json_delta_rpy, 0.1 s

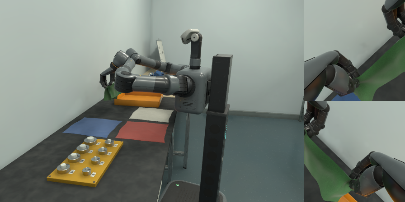R 624 -43 200, 1 -1 -100, 93 38 0, 0, tips 17 42 122, 24 58 125, 6 59 124, -13 53 121. L 585 131 201, 1 0 -100, -100 -9 -1, 0, tips 17 -43 121, 25 -58 124, 6 -58 124, -13 -54 121. Base. Camera -243 1351 523, 37 -88 -28, -92 -39 2

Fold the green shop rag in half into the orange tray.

{"right": {"position": {"x": -2.6, "y": -13.5, "z": -0.5}}, "left": {"position": {"x": -4.1, "y": -13.7, "z": 0.1}}}
